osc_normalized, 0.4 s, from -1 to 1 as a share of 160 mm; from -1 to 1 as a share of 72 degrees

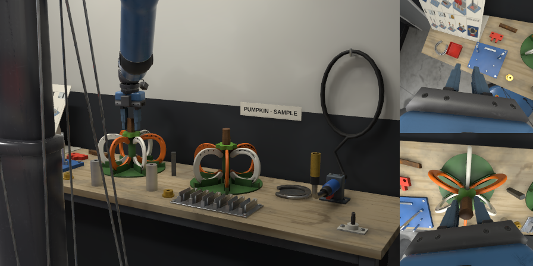R 562 82 155, 2 1 -100, 6 -100 -1, 36. L 372 417 320, 46 32 -83, 4 -94 -34, 28. Base. Camera -1178 -846 544, 91 35 -21, 36 -93 -1

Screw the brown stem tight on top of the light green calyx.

[0.000, 0.000, 0.001, 0.000, 0.000, 0.003, 0.49, 0.000, 0.000, 0.000, 0.000, 0.000, 0.000, 0.40, 0.000, 0.000, 0.000]
